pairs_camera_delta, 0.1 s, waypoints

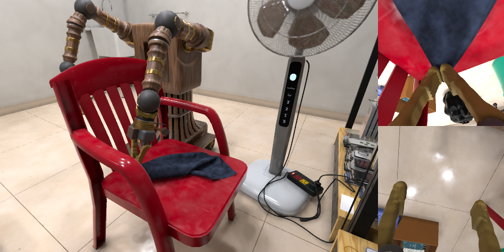R -577 -84 1066, 0 91 42, 83 23 -50, 100. L -179 119 690, -25 95 19, 69 31 -65, 1. Camera 826, 0 -91 -42

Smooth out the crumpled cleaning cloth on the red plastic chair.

R: position x=+0 y=+0 z=+0 | L: position x=-27 y=+36 z=+7 rotation rx=-0.1 ry=+0.2 rz=+0.0 grip=+6
